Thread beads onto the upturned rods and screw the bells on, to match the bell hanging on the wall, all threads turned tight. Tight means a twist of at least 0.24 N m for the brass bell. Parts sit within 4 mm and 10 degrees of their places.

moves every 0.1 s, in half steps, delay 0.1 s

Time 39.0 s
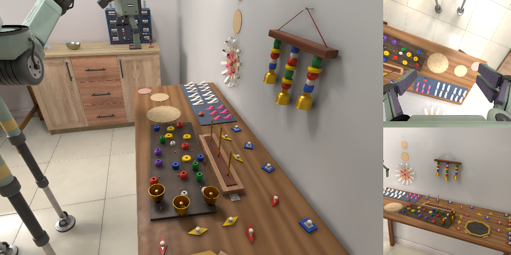C533 R445548456500600500447500585120e369516496

hold
B501501495
B503504483
B505509466
B508513451
B510516440
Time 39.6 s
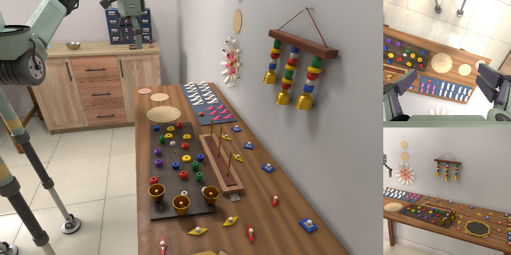C533 R451548449500600500454500589120e379516495

B511517435
B510516434
B510515439
B508513449
B506510462
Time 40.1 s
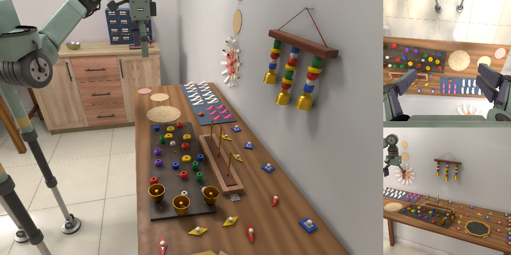C533 R462548428500600500475500597120e402516489

B503505479
hold
hold
hold
hold
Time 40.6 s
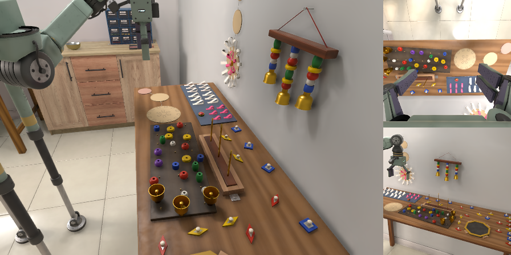C533 R463548424500600500479500598120e406516487

hold
R511504492501502492500
R521508482501506484500
R532512474501508473500
R539514469502510467500
R541514466502510467500
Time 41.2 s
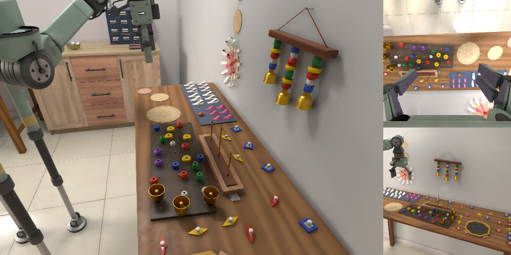C533 R469550420514599501483502599120e407517487

R541514466502510467500
R541514466502510465500e515522505
R541514466502510465500e528538507
R541514466502510465500e527534503
R541514466502510465500
